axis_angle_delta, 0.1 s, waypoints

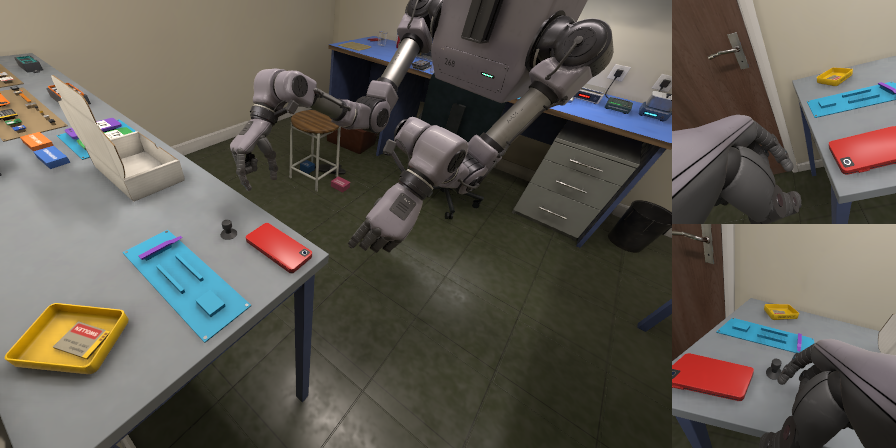R 675 -98 90, -2 37 -93, 100 7 0, 38, tips 15 10 124, 24 83 126, 5 43 74, -11 40 66, -27 38 59. L 600 192 90, 17 -33 -93, -90 -43 -1, 12, tips 15 -27 124, 22 -66 125, 5 -43 75, -11 -40 66, -27 -38 59. Base. Camera 932 494 521, -49 -56 -67, -80 60 8

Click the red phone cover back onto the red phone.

done
